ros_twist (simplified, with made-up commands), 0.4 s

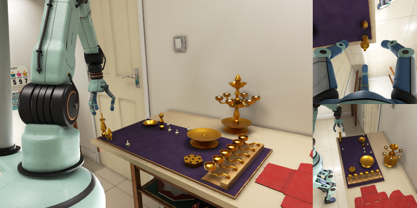R 315 252 151, 0 -1 -100, -71 70 -1, 87, tips 0 -52 147, 45 26 147, -44 26 147. Base. Camera -299 -571 418, 76 60 -25, 60 -79 -6

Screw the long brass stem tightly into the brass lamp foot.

twist: {linear: {x: 0.000, y: 0.000, z: -0.048}, angular: {x: 0.02, y: 0.01, z: 0.00}}
gripper: {position: 0.064}
thumb: {thumb_x: 0.000, thumb_y: 0.027, thumb_z: 0.000}
index: {index_x: -0.025, index_y: -0.015, index_z: 0.000}
middle: {middle_x: 0.025, middle_y: -0.016, middle_z: -0.001}
cmd_vel: {linear: {x: 0.000, y: 0.000}, angular: {z: 0.000}}
